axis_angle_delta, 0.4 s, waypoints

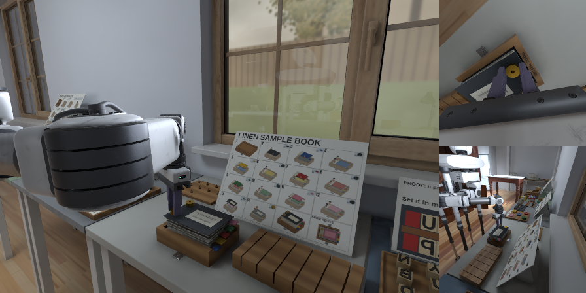R 592 -111 92, -1 1 -100, 26 96 0, 25. Base. Camera 222 -593 392, 74 64 -21, 65 -76 -1

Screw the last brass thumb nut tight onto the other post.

position: 0.0 -0.1 0.0; rotation: -0.01 0.00 -1.00 52.2; gripper: 1.3
base: 0.0 0.0 0.0
